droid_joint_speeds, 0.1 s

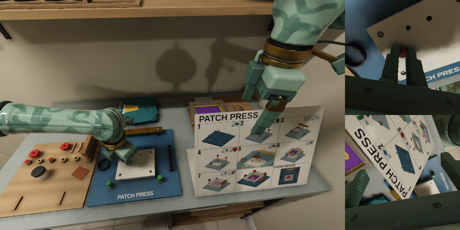R joints 128 46 -99 117 -102 113 -48, 396 -186 325, 0 0 -100, -99 17 0, 110. L joints 93 45 -109 120 102 -86 72, 392 182 67, 0 0 -100, -50 -86 0, 12. Torso joints 333. Base. Camera 150 2 551, 71 1 -71, 2 -100 0

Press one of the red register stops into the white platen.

[0.00, 0.00, 0.00, 0.00, 0.00, 0.00, 0.00, 0.00, -0.05, 0.00, -0.01, -0.03, -0.06, 0.03, -0.03, 1.00, 0.000, 0.000, 0.000, 0.00]
